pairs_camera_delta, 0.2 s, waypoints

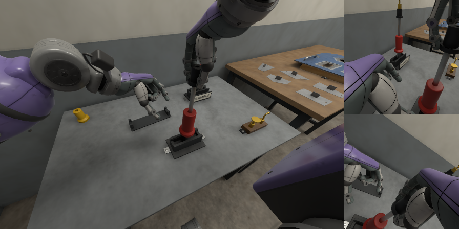R 54 -80 266, 0 70 72, -26 -69 67, 24, tips 13 27 124, 23 66 125, 6 66 125, -10 42 56. L -32 -27 344, 55 68 49, -29 70 -65, 44, tips 15 -6 124, 15 -87 125, 6 -44 74, -10 -40 66. Base. Camera 424, 0 -70 -72

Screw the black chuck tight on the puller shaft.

R: position x=-1 y=-1 z=+1 rotation rx=+0.0 ry=+18.9 rz=+19.7 grip=-15 thumb thumb_x=+5 thumb_y=+27 thumb_z=-10 index index_x=-2 index_y=-14 index_z=-4 middle middle_x=+0 middle_y=-12 middle_z=-5 ring ring_x=+0 ring_y=+1 ring_z=+0 | L: position x=+0 y=+0 z=+0 grip=+1 thumb thumb_x=+0 thumb_y=+0 thumb_z=+0 index index_x=+0 index_y=-1 index_z=+0 middle middle_x=+0 middle_y=+0 middle_z=+0 ring ring_x=+0 ring_y=-1 ring_z=+0 | base forward=+0 left=+0 turn_left=+0.0
